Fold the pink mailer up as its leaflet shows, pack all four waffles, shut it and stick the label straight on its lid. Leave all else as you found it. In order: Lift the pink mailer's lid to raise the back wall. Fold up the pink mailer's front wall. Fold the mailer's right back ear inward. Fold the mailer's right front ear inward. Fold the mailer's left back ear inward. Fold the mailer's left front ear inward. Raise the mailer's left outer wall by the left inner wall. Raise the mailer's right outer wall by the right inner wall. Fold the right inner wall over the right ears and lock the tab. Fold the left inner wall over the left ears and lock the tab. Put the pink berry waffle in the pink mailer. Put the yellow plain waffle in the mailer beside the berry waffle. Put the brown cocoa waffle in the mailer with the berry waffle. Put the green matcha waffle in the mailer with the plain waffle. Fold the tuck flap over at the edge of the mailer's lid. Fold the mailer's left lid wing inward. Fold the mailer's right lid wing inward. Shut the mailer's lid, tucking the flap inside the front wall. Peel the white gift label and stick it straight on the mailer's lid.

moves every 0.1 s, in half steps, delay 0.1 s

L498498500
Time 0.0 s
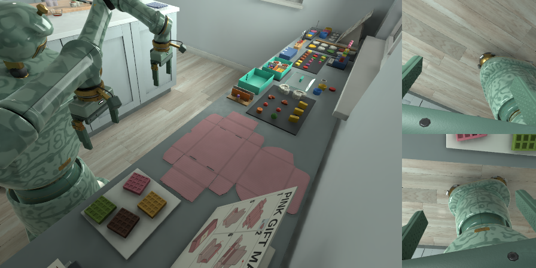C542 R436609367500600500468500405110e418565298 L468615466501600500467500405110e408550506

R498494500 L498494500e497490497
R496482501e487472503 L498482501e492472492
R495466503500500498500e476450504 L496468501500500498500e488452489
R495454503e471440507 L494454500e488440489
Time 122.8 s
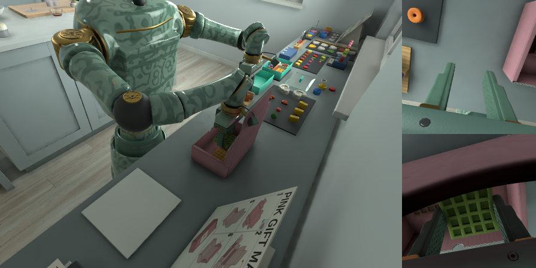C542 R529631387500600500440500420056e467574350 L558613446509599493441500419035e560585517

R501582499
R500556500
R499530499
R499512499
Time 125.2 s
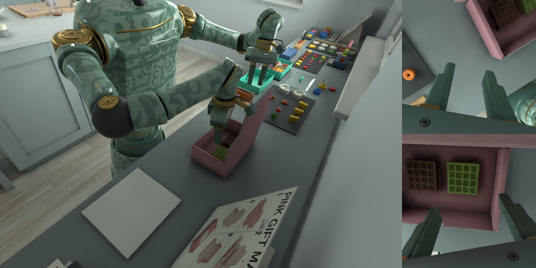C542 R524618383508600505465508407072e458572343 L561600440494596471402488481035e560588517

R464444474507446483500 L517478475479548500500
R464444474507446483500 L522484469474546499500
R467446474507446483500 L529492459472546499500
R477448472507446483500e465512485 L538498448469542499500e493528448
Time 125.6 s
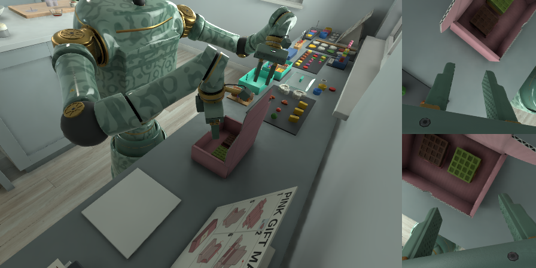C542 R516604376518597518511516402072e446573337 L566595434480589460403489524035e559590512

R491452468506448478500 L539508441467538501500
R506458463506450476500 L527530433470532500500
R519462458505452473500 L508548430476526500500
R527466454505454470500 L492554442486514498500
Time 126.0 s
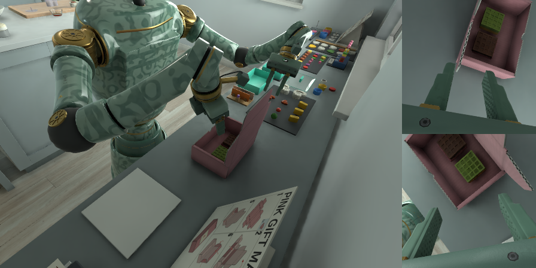C542 R515595369524592530550515415072e440575334 L572599421466579449414496551035e557597498

R534468455505454470500 L483550459
R551478470504458474500 L486528480
R566490492503466479500 L494508495
R575504529502482486500 L500500500
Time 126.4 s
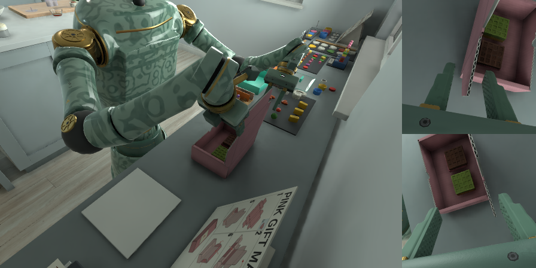C542 R525589361529585544577506436072e445578337 L570608413464577447416499555035e551605490

R574514558500494494500e568516544
R562516566
R545510558
R522504533
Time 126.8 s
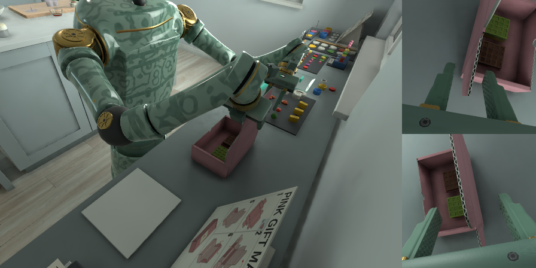C542 R539592371530584546581504441072e459580345 L570608413464577447416499554035e551605490

R505500512 L497498500
hold
hold
hold
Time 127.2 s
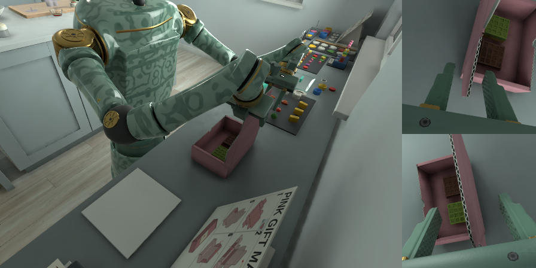C542 R541592374530584546580503441072e461581347 L570608413465577447416499554035e551605490

hold
hold
L499498501
hold
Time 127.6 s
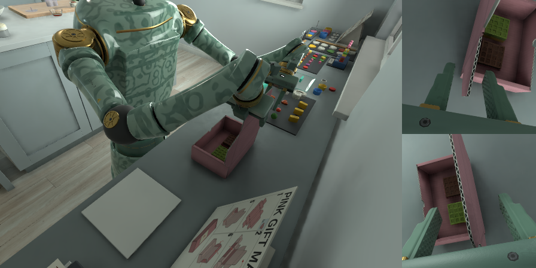C542 R541592374530584546580503441072e461581347 L570608413465577447416499554035e551605490

hold
hold
R503498500 L501498501 B499500500
R508498499 L506498500 B497499500
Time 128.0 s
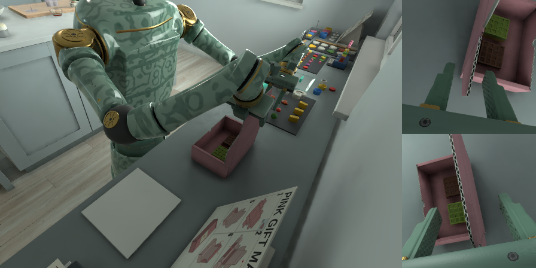C542 R541592374530584546580503441072e461581347 L570608413465577447416499554035e551605490

R511498499 L511498499 B494498499
R517498496 L517498496 B491497499
R521498494 L522498496 B489497498
R525498496 L525498496500498500500e500492482 B487496498
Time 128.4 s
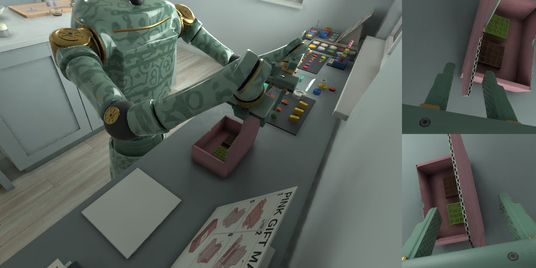C542 R541592374530584546580504441072e461580349 L570608413464577447416499555035e550604490

R528500495498500499500 L527500497 B486496498
R525498495 L522500496 B487496499
R522498496 L522498496 B489497499
R518500497 L520500496 B491497499
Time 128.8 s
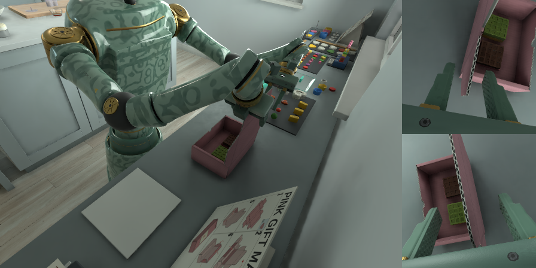C542 R541592374530584545580503440072e460577355 L570608413464577447416498555035e545601487

R513500498500500500500 L513500498 B493498499
R507500498 L506500500
hold
R502500501
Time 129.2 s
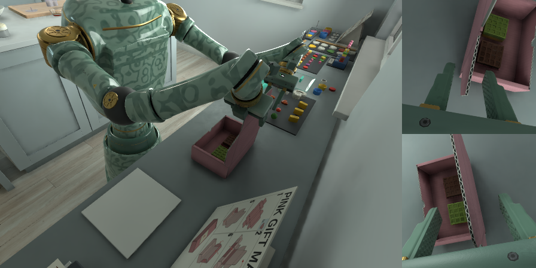C542 R541592374531584545580503440072e459575358 L570607413464577447416499555035e542599486

hold
hold
hold
hold
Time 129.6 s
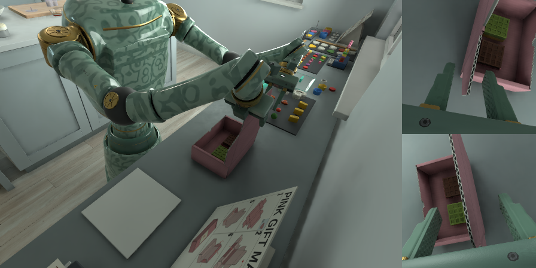C542 R541592374531584545580503440072e459576358 L570608413464577447416499555035e542599486

R498498499500500500460 L498498499500502500465
R498498499502500501460
R498498499502500501460 L497496500
R499498502498500499466
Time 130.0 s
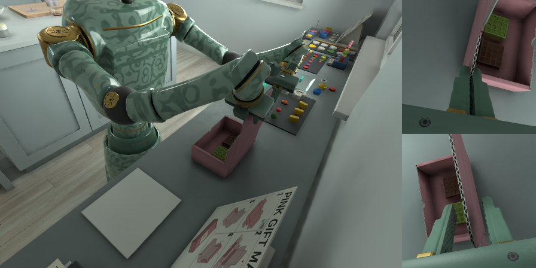C542 R541592374530584546580504440032e459575358 L570608413464577447417498555002e542599486

R497498503491500489500
R493500505481500476500
R490502505470502461500
R489504506463502452500
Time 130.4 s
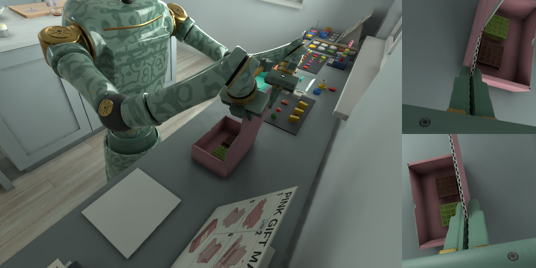C542 R540592375540583538580489441002e456579356 L570608413464577447417499555002e542599486

R488506508458500445500
R489510506456500444500e446592501 L498498499500500503500
R490512505456502444500e449596514
R492514503456502444500e443596522
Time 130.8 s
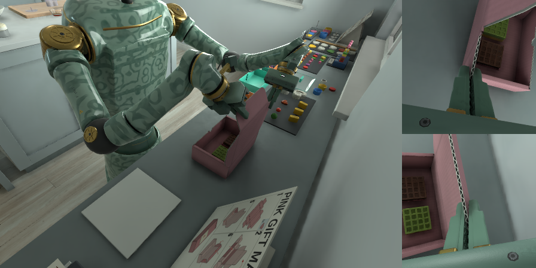C542 R538593376572568515565442451002e445596352 L570607413464577447417499555002e542599486

R493516502458502445500e438592528
R493518502457502446500
R494518500456502446500
R497518497456502446500
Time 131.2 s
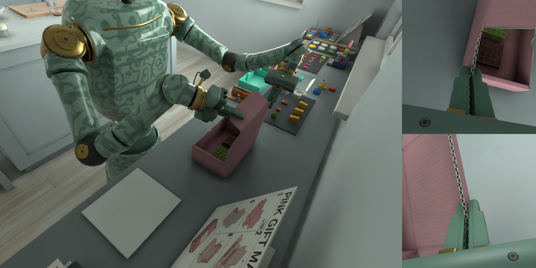C542 R536595378594534498533409475002e431616358 L570607413464577447417499555002e542599486

R498520499458504445500
R498520499459504446500 L499498502
R498518499461502453500
R498514499471502467500
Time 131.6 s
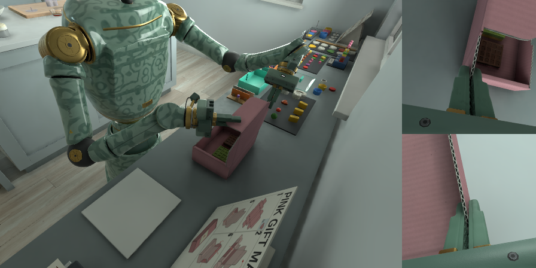C542 R536598378600492494493400504002e417629367 L570607413464577447417499555002e542599486

R500502497503502505500
R501490498534502546500
R504484495552502569500
R505482497556502575500
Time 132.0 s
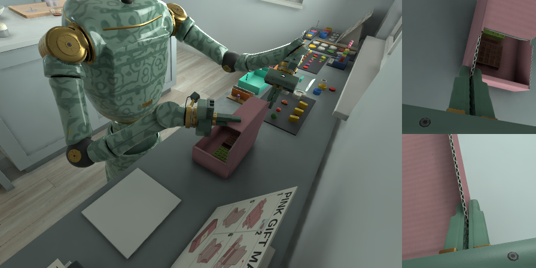C542 R536598378600499494499400500002e418628366 L570607413463576447417498555002e542599486

R504486498545500561500
R500494500525502529500
hold
hold
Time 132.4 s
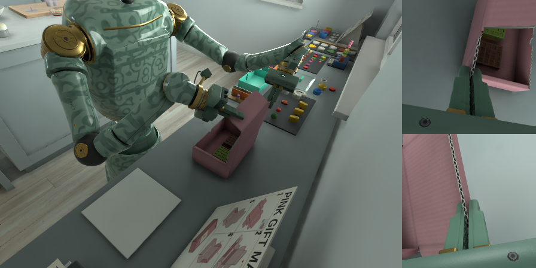C542 R536595377591540499539412472002e431614356 L570607413463576446417498555002e542599486

hold
hold
hold
hold
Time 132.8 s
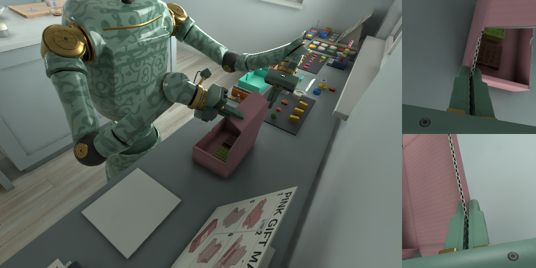C542 R536595378592540499538412472002e431614357 L570607413463576446417499555002e542599486

L498502499
hold
hold
R495500488511500512534
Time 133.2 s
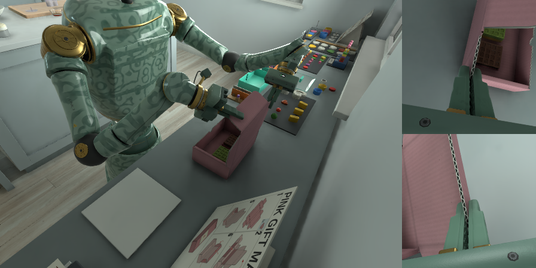C542 R536595378592540499538412472002e431614357 L570607413463576446417499555002e542599486

R487496473522500524500
R468492446523500528500
R451492428523498528500
R452498427528496532500
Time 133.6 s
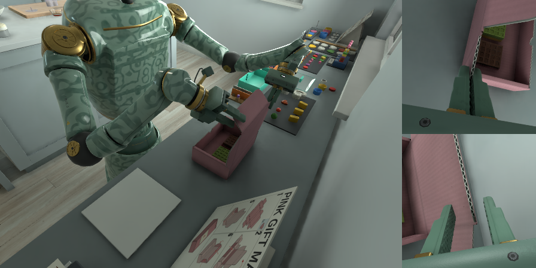C542 R532594370584554505552424461036e431608351 L570608413463576447417498555002e542599486

R464506437534494537500
R480510453538492541500
R490510465540490543500
R495510475540490543500
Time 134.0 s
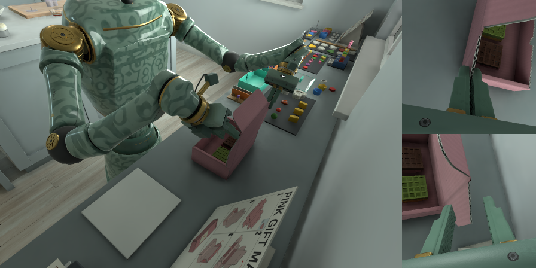C542 R525596357565572525571453448036e428596343 L570608413463576447417498555002e542599486

R499516480540490543500
R505528491538492541500
R511540502535494536500
R517548517520496523500
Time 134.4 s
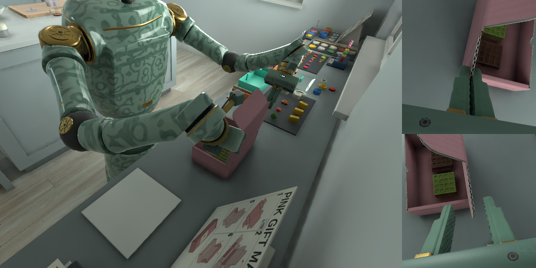C542 R526601353539577550584493446036e438585344 L570608413463576447417498555002e542599486

R519548527
R511530520
R502508507
R499500502
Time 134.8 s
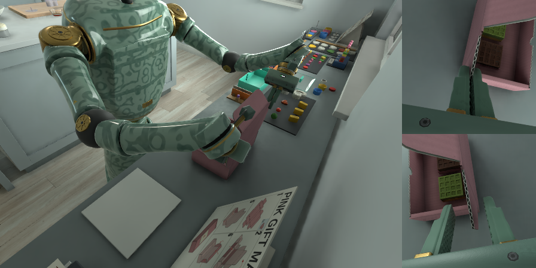C542 R529609357533577555585502447036e445586348 L570608413463576447417498555002e542599486

hold
hold
hold
R501498498500508500464
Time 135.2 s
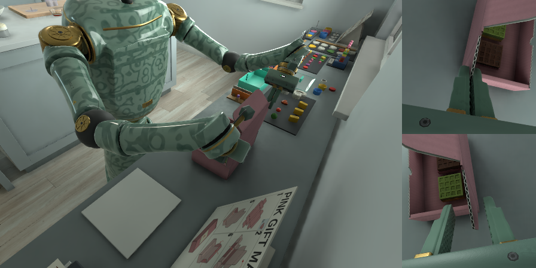C542 R529609357533577555584502446036e444586348 L570608413463576447417498555002e542599486

R504498495502514501500 L498498499503500500500
hold
R500498497500506500500 L497500500502498501500
R496498502498512499500 L495500503500488500500
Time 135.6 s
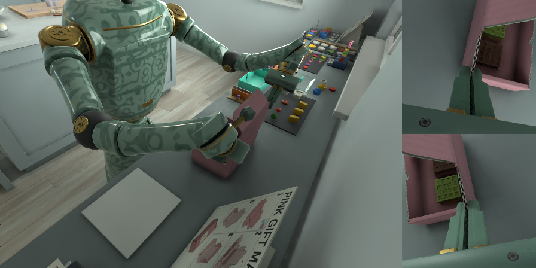C542 R529609357536577553581503441002e443587348 L570607412463576447417497555002e542598486

R493498505498524499500 L493500505500476497500
R489498509498538499500 L486498507500462497500
R487500512498548499500 L482500508500452497500
R485500514498554496500 L479500509500448497500e474552533
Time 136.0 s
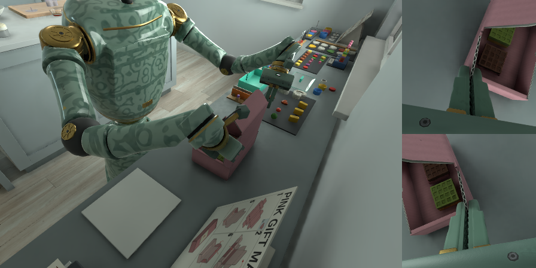C542 R528609358547577543566501425002e437590345 L568608413476576440407499536002e541604490

R487500515498554496500e451526489 L479500509498448496500e472548523
R486502517498554496500e463522494 L479502506498446496500e472544520
R487502518497554495500 L479504506495446496500e471540518
R489504519498554493500 L478504504494448495500e470536511
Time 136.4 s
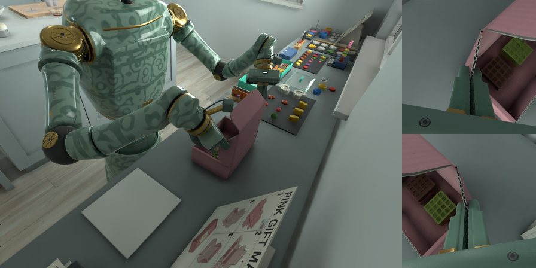C542 R525609362564575519531497405002e426595343 L564608415505575434400503496002e535615496

R490506521497552492500 L477504502494448495500e466536502
R492508522498552490500 L477506502491448495500e461536496
R492510522499552489500 L476508500490450494500e457536489
R493512523499550486500 L477508499487452494500
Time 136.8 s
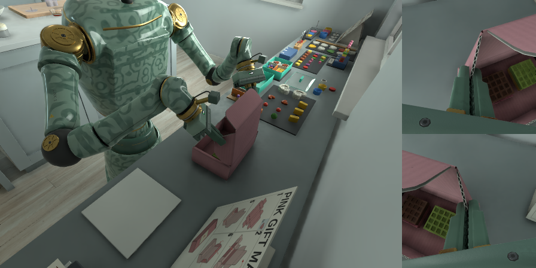C542 R523609366572569489491494401002e423599343 L559608415535569436410506458002e527624497

R493514523499550486500 L477510499484452494500
R495518524500550482500 L477512499482452493500
R495520524500548479500 L476514500481452491500
R493524523497542473500 L475518502476458487500
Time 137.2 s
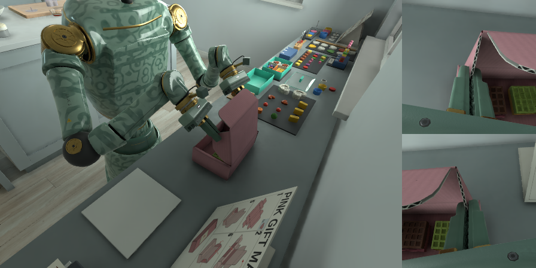C542 R521611371572557461454496411002e429607350 L554610415561558446432504427002e516631495

R487530524491536468500 L475522505470466479500e470524540
R482536521483522462500 L474528512467480471500e493514581
R479542519474510459500 L474532517468492464500e506504600
R480538514474502466500 L478530516475500465500
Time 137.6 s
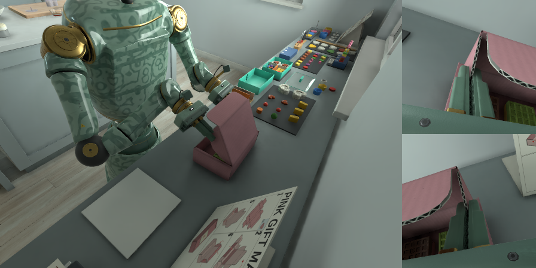C542 R518616376574532441437505423002e430618359 L548616417580533450449495414002e509637503

R482532511478500473500 L484524512481502473500
R490522505488500487500 L491514508489500485500
hold
R501506498499502502500
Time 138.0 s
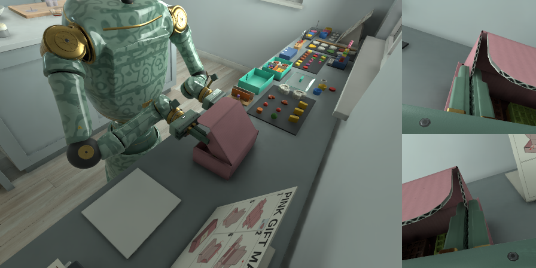C542 R515620378578512439438507422002e423620359 L545620419584512447448494415002e510636516

L500498500
hold
hold
hold
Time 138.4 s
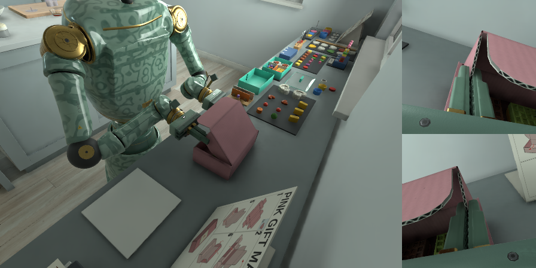C542 R515620378578512439438507422002e424621359 L545620419584512448448494415002e509636516

L500496500
hold
hold
hold
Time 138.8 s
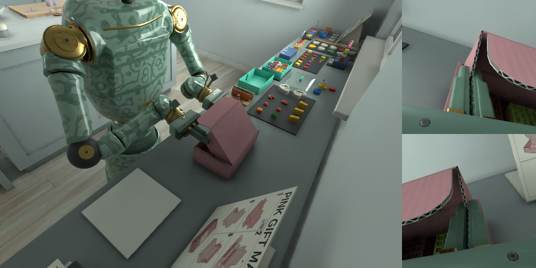C542 R515620378578512439438507422002e424621359 L545620419584512448448494415002e510636516

L499498502500502500518
hold
L499498502499500502500
hold
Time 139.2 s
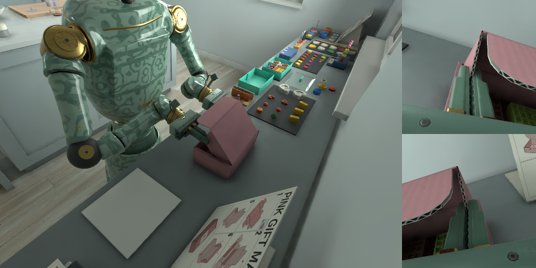C542 R515620378578512439438507422002e423621359 L546620419584512447447495415002e510636516

hold
hold
hold
R500504497
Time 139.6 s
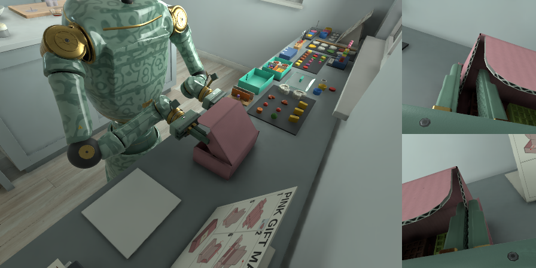C542 R515621378578511438438507422002e424621359 L545620419584512447448494415020e510636516

L480498511
L447492534
L458492548506504500500e488498545
L517500554514510502500e535468570
